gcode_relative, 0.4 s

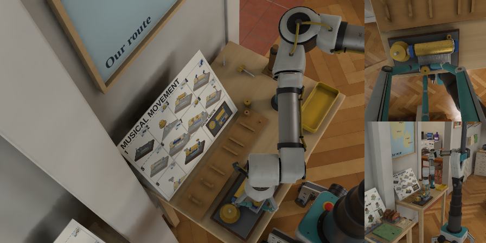R 279 233 876, 0 0 -100, -55 -83 0, 35, tips 0 -24 199, 20 12 199, -20 12 199. Base. Camera 124 563 2134, 37 -29 -88, -77 -63 -12

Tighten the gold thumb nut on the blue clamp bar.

G91 G1 X-0.1 Y-0.1 Z0.0 A-0.1 B0.0 C37.0 S34.5
